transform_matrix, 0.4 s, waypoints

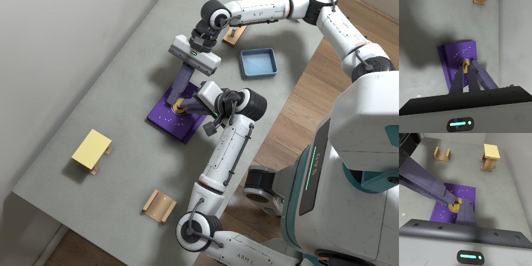R 500 -156 839, 19 69 -70, 96 -28 -1, 0. L 452 -143 855, 55 -16 -82, 79 -23 57, 12. Base. Camera 380 318 1940, 2 -34 -94, -95 -29 9
right matrix: 0.198 0.961 0.191 0.500 0.673 -0.275 0.686 -0.156 0.713 -0.007 -0.702 0.839; gripper: 0.000
left matrix: 0.277 0.787 0.551 0.452 0.961 -0.225 -0.161 -0.143 -0.002 0.574 -0.819 0.855; gripper: 0.012
base: 0.000 0.000 0.000

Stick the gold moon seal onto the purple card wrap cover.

right matrix: 0.201 0.961 0.193 0.502 0.679 -0.278 0.679 -0.157 0.706 -0.006 -0.708 0.844; gripper: 0.001
left matrix: 0.281 0.784 0.554 0.450 0.960 -0.229 -0.162 -0.112 0.000 0.577 -0.817 0.884; gripper: 0.038
